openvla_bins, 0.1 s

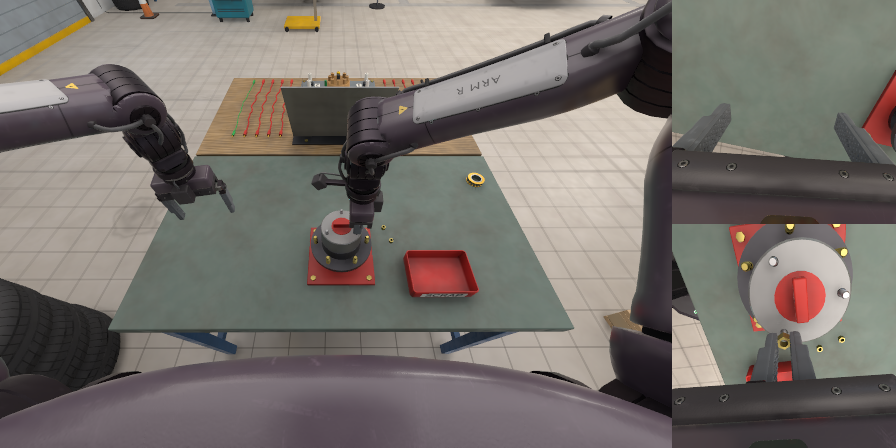R 53 5 588, 0 57 82, 4 -82 57, 12. L -321 -34 592, 0 57 82, 98 -15 10, 110. Base. Head 0 55. Camera 684, 0 -57 -82

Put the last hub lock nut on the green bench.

131 127 123 128 133 136 0 128 128 128 128 128 128 255 128 128 128 128 128
